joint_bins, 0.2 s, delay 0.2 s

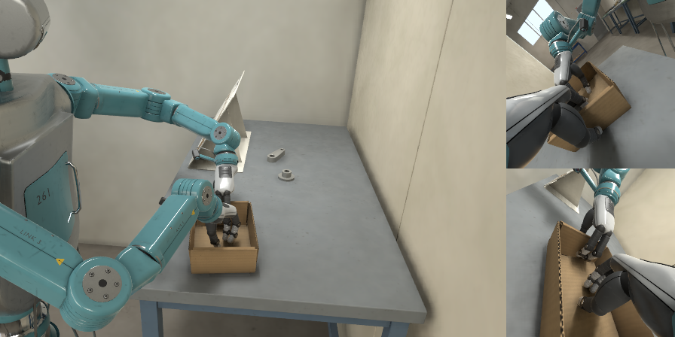R joints 65 13 -68 93 46 -62 15, 504 75 19, 6 7 -100, 56 82 9, 20, tips 15 29 124, 21 65 126, 4 65 126. L joints 74 54 -77 93 113 -54 -58, 495 184 24, 2 -14 -99, -13 98 -14, 19, tips 16 -33 122, 21 -66 124, 4 -68 124. Torso joints 269. Base. Camera 550 -788 618, 2 91 -42, 100 0 5

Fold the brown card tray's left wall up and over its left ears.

128 128 128 128 128 128 128 60 128 128 128 128 128 128 128 128 128 117 129 138 121 147 126 108 0 129 126 128 128 129 128 128 129 128 128 128 128 128
